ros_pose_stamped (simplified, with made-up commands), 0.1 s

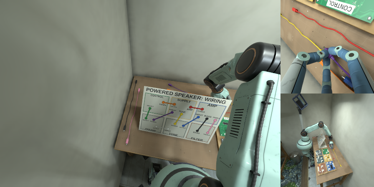R 515 -241 51, -2 -62 -79, 11 78 -61, 4, tips 0 -5 143, 12 4 146, -12 5 146. Base. Camera 37 224 754, 53 11 -84, 20 -98 0
pose: {position: {x: 0.5152, y: -0.2412, z: 0.0508}, orientation: {x: 0.054, y: 0.944, z: -0.326, w: 0.006}}
gripper: {position: 0.0037}
thumb: {thumb_x: 0.0000, thumb_y: -0.0046, thumb_z: 0.1432}
index: {index_x: 0.0115, index_y: 0.0044, index_z: 0.1463}
middle: {middle_x: -0.0117, middle_y: 0.0046, middle_z: 0.1461}
base: {forward: 0.0000, left: 0.0000, turn_left: 0.000}

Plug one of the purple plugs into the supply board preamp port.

pose: {position: {x: 0.5356, y: -0.2581, z: 0.0904}, orientation: {x: 0.079, y: 0.950, z: -0.299, w: 0.037}}
gripper: {position: 0.0000}
thumb: {thumb_x: 0.0000, thumb_y: 0.0014, thumb_z: 0.1399}
index: {index_x: -0.0104, index_y: -0.0035, index_z: 0.1323}
middle: {middle_x: 0.0100, middle_y: -0.0032, middle_z: 0.1332}
